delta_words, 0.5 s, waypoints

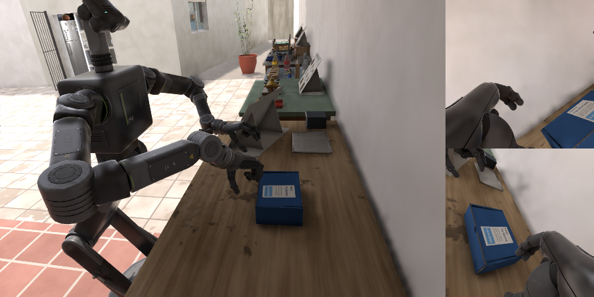R 34 462 736, 14 99 10, 80 -17 57, 61, tips 15 9 125, 24 85 126, 7 85 125, -10 40 66, -21 39 59. L 76 484 1070, 61 67 -42, -59 74 31, 70, tips 15 -4 124, 24 -89 126, 6 -89 125, -10 -40 66, -21 -39 60. Base. Camera 664, -3 42 91, 100 8 0

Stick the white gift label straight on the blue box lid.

R near 2 tipaway 0 open 1t500500500i500500500m500500500r500500500l500500500 L left 1 up 1 tipaway 0 open 1t500500500i500500500m500500500r500500500l499499499 B500500500
